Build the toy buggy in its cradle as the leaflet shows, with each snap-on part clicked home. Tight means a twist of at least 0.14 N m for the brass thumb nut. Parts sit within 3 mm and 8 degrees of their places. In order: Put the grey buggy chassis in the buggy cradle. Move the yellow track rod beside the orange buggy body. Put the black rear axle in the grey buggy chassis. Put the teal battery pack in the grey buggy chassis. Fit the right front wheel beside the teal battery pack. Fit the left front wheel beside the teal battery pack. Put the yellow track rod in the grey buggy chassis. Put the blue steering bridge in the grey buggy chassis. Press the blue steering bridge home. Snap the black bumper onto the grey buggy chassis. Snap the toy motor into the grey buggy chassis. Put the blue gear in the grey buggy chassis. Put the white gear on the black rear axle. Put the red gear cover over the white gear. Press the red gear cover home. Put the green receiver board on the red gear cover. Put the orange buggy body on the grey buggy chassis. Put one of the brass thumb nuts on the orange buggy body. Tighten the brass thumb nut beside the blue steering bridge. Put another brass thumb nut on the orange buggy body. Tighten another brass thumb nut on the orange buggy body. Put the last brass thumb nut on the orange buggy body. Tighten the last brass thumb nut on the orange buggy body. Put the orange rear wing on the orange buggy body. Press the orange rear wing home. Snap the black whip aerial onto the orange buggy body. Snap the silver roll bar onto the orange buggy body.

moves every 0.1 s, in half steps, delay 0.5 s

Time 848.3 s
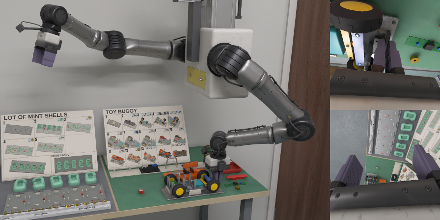C515 R391549573475595481439500580094e447535643 L563676603500600500595500532006e637604581

hold
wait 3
L500496500
L500486500
L500464500
L500438500
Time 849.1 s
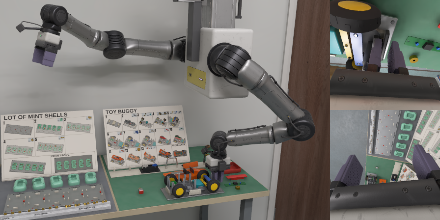C515 R391549573475595481439500580094e447535643 L563676603500600500595500532012e637604581

L481430497500512500500
L447444491500532500500
L414464485500548500500
L397482482500556500500e401594474
L394494481500558500500
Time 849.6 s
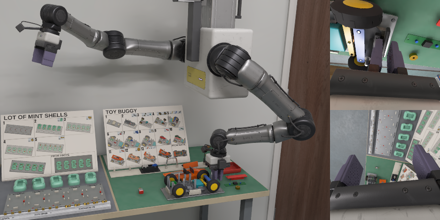C515 R391549573475595481439500580094e447535643 L563669603500600500595500532013e639602582

L394500484500558500500
L393504482500558500500
L393506482500558500500e374558459
L394506481500558500500e377544459
L395508483500558500500e380532457
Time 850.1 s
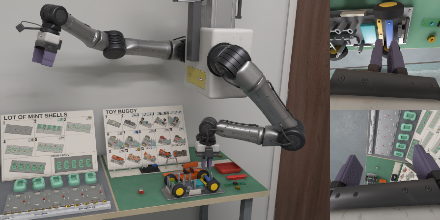C515 R391548573475595481439500580094e447535643 L542660599500600500600500491013e620620575

L394510481500558500500e381522456
L394512481500558500500e384512456
L397516482500558500500e390504457
L398518483501558502500e395496458
L411522484501550502500e413490466
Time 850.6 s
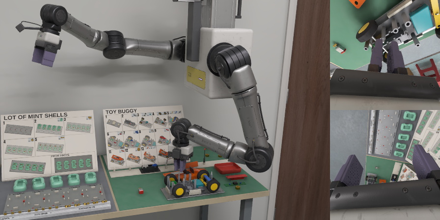C515 R391549573475595481439500580094e447535643 L516661595500600500584500445013e587634564

L435524487500538500500e437490476
L464520494500526500500
L482512498501514502500
L493506500501506502500
L497504500
